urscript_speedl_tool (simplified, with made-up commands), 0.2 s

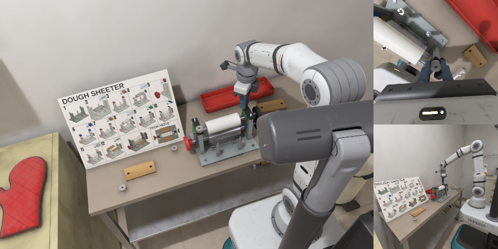R 139 773 761, 0 100 0, 50 0 86, 23. Base. Camera 1697, -8 75 65, 99 10 0

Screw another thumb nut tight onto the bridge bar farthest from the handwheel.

speedl(in_tool([0.004, -0.002, 0.000, 0.00, 0.01, 2.08]), a=5)
rq_move(255)
set_base([0.000, 0.000, 0.00])
